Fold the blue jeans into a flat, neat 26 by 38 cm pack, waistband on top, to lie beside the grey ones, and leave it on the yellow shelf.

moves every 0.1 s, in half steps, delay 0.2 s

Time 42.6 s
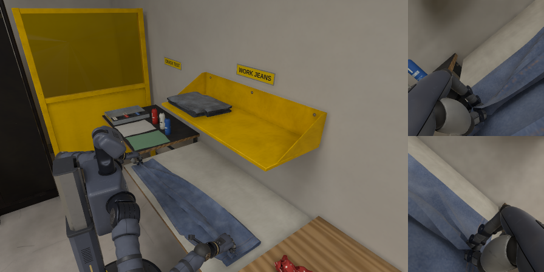C527 R531761469531590529566457562000t516534625i522549625m508549626r487547621l473549610e446730381 L387762653536591523423542452000t518459624i520445627m502453625r488453622l472451609e295705581

R494504497484498518500 L500504500488500519500e532398557
R496504496482498516500 L503504500488500519500e536416550
R496504496484500515500 L500504500489500517500
R496504496488500513500 L500502500492500514500
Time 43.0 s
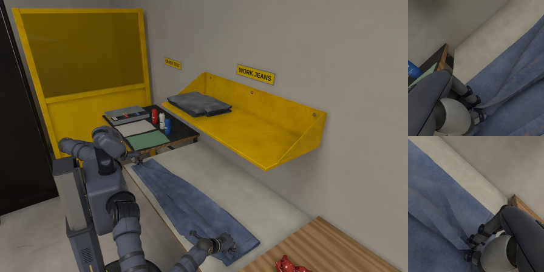C527 R530762468519596519569473567000t516534625i522549625m508549626r487547621l473549610e454722380 L387762652523596514419527448000t517459624i520445627m502453625r488453622l472451609e302682594

R497502494492500509500 L499500501493500510500
R497502494493500507500 L497502500495500509500
L497500500
hold
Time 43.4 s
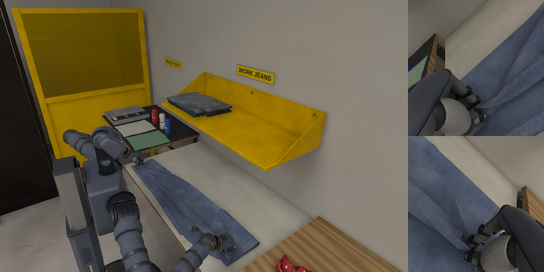C527 R529763467512599512571483569000t516534625i522549625m508549626r487547621l473549610e458720380 L387763652514599508417516447000t518459624i520445627m502453625r488453622l472451609e305678597

hold
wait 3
Rt502527489i497487494m497492495r500504501l498503501 Lt501477489i500517493m502504497r499496501l499497501
Rt499505498i499508501m497508500r499519503l496513503 Lt499499498i501497499m500488501r498483503l496486503
Rt499480500i501531502m499532501r499534502l497531502 Lt497527501i502477500m500467502r498466501l498470502
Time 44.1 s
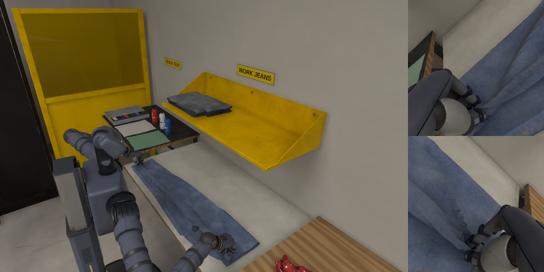C527 R528763467510599510571486569000t516534625i522549625m508549626r487547621l473549610e458719381 L387763652512599507416514447000t518459624i520445627m502453625r488453622l472451609e305677598

Rt499470500i500534501m499532500r499532499l502532499 Lt497533501i501472499m500464501r499469499l501466499
Rt499470500i499524499m499523499r501519498l503524497 Lt498533500i500476499m502476499r501481498l503476497
Rt500485500i499513498m499513498r501510498l502512497 Lt500516499i500486499m502487498r502490498l502488497
Rr501506499l501506498 Lr502493499l502495498
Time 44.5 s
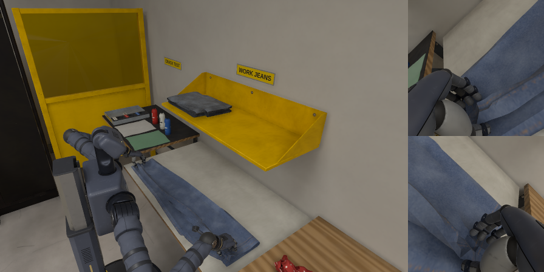C527 R528763466510599510571486569050t515514625i522580627m505579627r486581623l471582611e459719381 L387763652512599507416514447049t515485625i521421626m503420627r486420623l470417611e305677598

Lt500501500
Rt500501500
hold
hold
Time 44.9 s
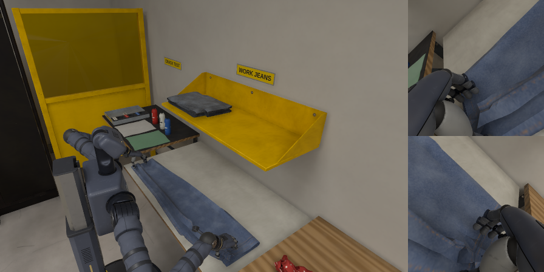C527 R528763466510599510571486569068t515505625i521588626m504588625r487589622l473588609e459719381 L387763652512599507416514447068t515495624i521412626m504412626r488411622l473413610e305677598

hold
hold
hold
hold
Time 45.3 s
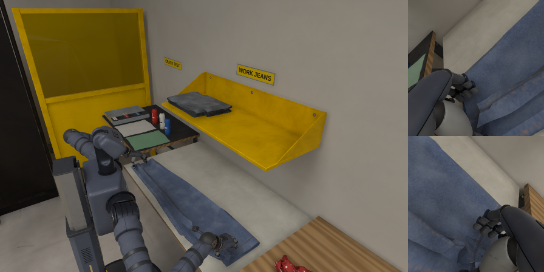C527 R528763466510599510571486569068t515506625i521588626m504588625r487589621l473588609e459719381 L387763652512599507416514447068t515495624i521412626m504412625r488411622l474413610e305677598

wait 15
R500500500497500503500 L500500500497500503500
R499500501496500504500 L501500499497500506500
R499500501493500507500 L500500497495500509500
R497500500490498510500 L500498497492500512500
R496498499486498512500 L497498497489500515500
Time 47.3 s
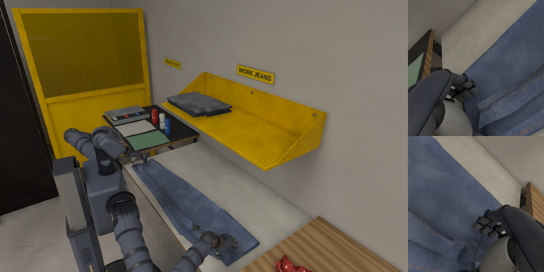C527 R528763467508599508571489569068t515506625i521588626m504588625r487589621l473588609e460718381 L387763652509599506416511447068t515495624i521412626m504412625r488411622l474413610e306677598

R491498498485500513500 L494498495491500516500
R487500493490502510500 L487500491493500513500
R482500487496500504500 L481500485496500507500
R478500480499500501500 L475498483
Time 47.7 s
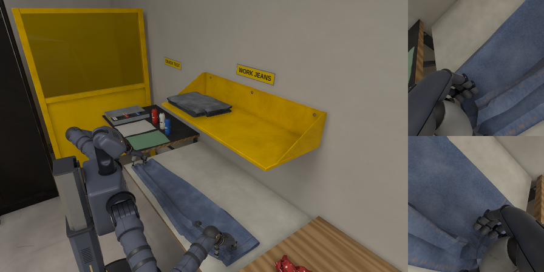C527 R526763466499600498572502570068t515506625i521588626m504588625r487589621l473588609e464718384 L385763651499600499415498447068t515495624i521412626m504412625r488411622l474413610e307675600

R477500481499500501500 L474500481
R478500482 L475500483
R480500484 L477500484499500501500
R478500485 L477500484
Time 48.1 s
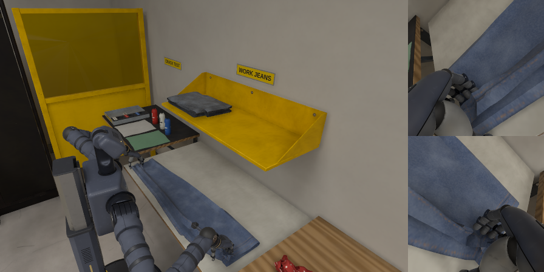C527 R522763462497600497572504570068t515506625i521588626m504588625r487589621l473588609e462711380 L380763647497600498416496447068t515495624i521412626m504412625r488411622l474413610e306673597

R478500482e468526490 L475500483
R478500480 L475500483
R478500480499500501500 L475502483
R482500484 L478500485
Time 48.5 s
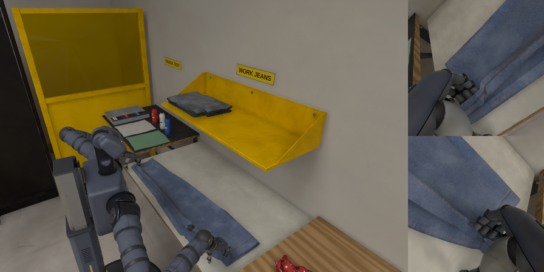C527 R517763458497600497572504570068t515506625i521588626m504589625r487589621l473588609e457710377 L375763643496600498416495447068t515495624i521412626m504412625r488411622l474413610e303672592

R487500485 L484500488
R490502490 L487500491
R493500493 L490500493499500501500
R496500496 Lm499501500
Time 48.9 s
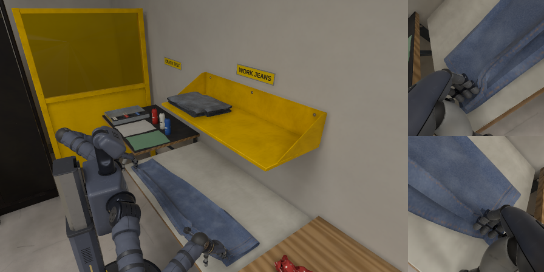C527 R513763455497600497572505570068t515506625i521588626m504589625r487589621l473588609e450717376 L371763640496600498416495447068t515495624i521412626m505411625r488411622l474413610e301671587

hold
hold
hold
hold
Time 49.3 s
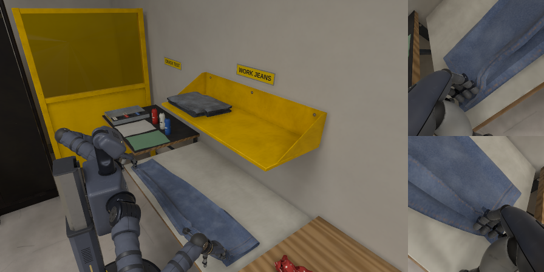C527 R513763454497600496572505570068t515506625i521588626m504589625r487589621l473588609e448719376 L370763640496600497416495447068t515495624i521412626m504412625r488411622l474413610e300671586

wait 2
R500496500 L500498500
R500488500e500484500 L500488500e500488500
R500474500e500470500 L500474500e500474500
R500462500e501462501 L500462500e499462499
R500454500e501460501 L500454500e498458496
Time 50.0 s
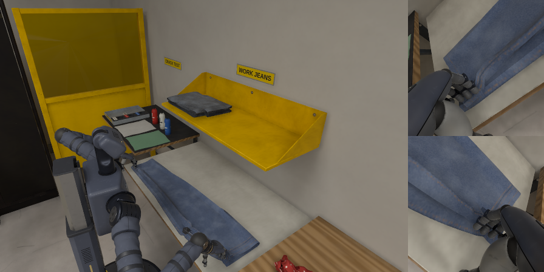C527 R513761454497600496572505570068t515506625i521588626m504589625r487589621l473588609e448715376 L370761640495600497416495447068t515495624i521412626m504412625r488411622l474413610e300668586

R500450500e501458501 L500450500e497458494
R500454500e500458500 L500454500e500458497
R500460500e500460500 L500458500e500460500
R500460500e500458500 L500460500e500460500
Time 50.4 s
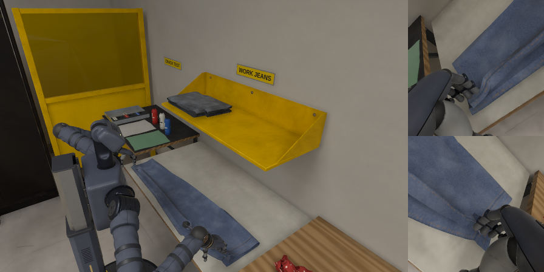C527 R513751454497600496572505570068t515506625i521588626m504589625r487589621l473588609e448707376 L370751640496600497416495447068t515495624i521412626m504412625r488411622l474413610e300659585

R500458500e500458500 L500460500e500458500
R499458499e500458500 L500460500e500458500
R499462499e500460500 L500462500e500460500
R500466500e500462500 L500464500e500462500
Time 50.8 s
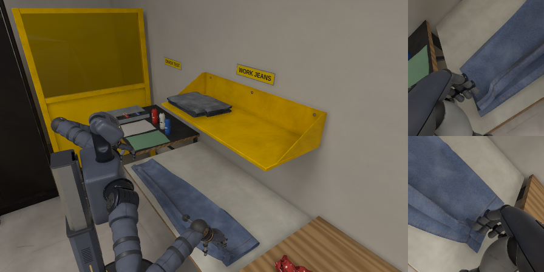C527 R513742454497600496572505570068t515506625i521588626m504589625r487589621l473588609e448698376 L370742640496600497416495447068t515495624i521412626m504412625r488411622l474413610e300650585

R500464500e501464501 L500464500e500462500
R500462500e501464501 L500464500e499464499
R500464500e501464501 L500464500e499464499
R500464500e501464501 L500464500e500464500
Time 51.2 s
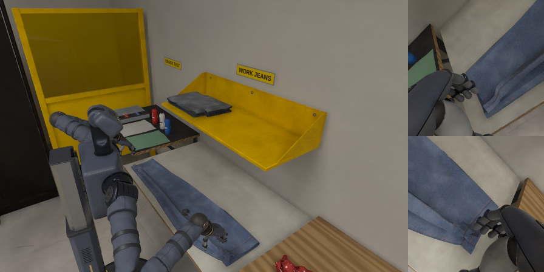C527 R513734454497600496572505570068t515506625i521588626m504589625r487589621l473588609e448690376 L370734640496600497416495447068t515495624i521412626m504412625r488411622l474413610e300642585

R500464500e500464500 L500464500e500464500
R500466500e500464500 L500466500e500464500
R500472500e499466501 L500472500e500466503
R500484500e499472501 L500484500e502472507
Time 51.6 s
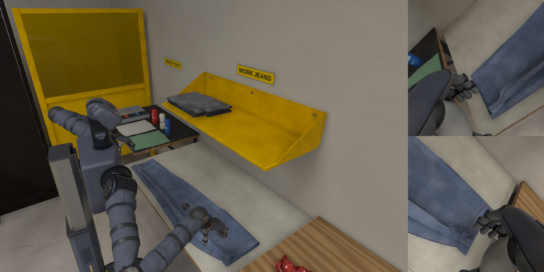C527 R513727454497600496572505570068t515506625i521588626m504589625r487589621l473588609e448684376 L370727640496600497416495447068t515495624i521412626m504412625r488411622l474413610e300636585

L500494500
hold
hold
hold
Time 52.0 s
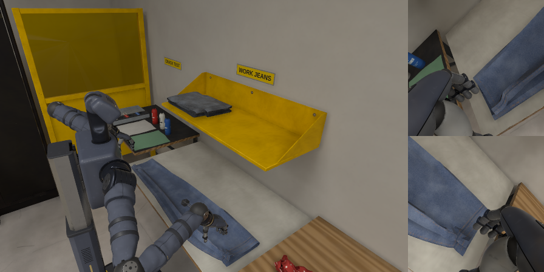C527 R513723454497600496572505570068t515506625i521588626m504589625r487589621l473588609e448678376 L370723640496600497416495447068t515495624i521412626m504412625r488411622l474413610e300631586

hold
R493498510500498500500t500491500i500509500m500508500r500508500l499509496 L504498496500502500500t500508500i500492500m500492500r500492500l499491497
R487498523499494501500t500484499i500515499m500516500r500515500l499515493 L510500490500506500500t500514500i500486500m500483500r500486500l499485494
R479500538499490501500t500484498m500516500 L518500484500508500500t500515499i500487499m500483500r500484500l499488495
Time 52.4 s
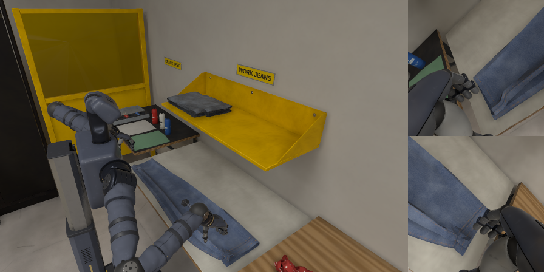C527 R512723455496600496571505570072t515504625i521590626m504590625r487591622l473590609e448678376 L370723639495600497415495447072t515497624i521410626m504410626r488409622l473411609e300631586

R474502549500488500500 L523500481500510500500t500510498i500492498l500492496
R472502551500488500500i500504499r500505500l499506497 L523500481500512500500t500504499l499495497
R472502548500488500500 L520502481500512500500
R473502543500490500500e536474511 L520502481500510500500
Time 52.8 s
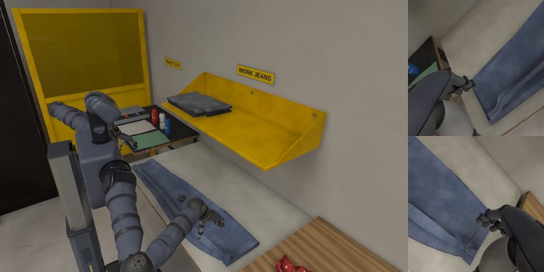C527 R508724463496600495566506575096t515488623i521603625m504606626r487604622l473600605e454673377 L373723636495600497412495452096t515511623i521399626m503394626r488394622l473398604e301631587

R469504548501488501500e521544522 L525502479499512501500
R464506562501484501500e516600536 L533504470499514501500
R458510575500482500500 L540504466500516500500
R456510580500480500500 L544506464501520501500
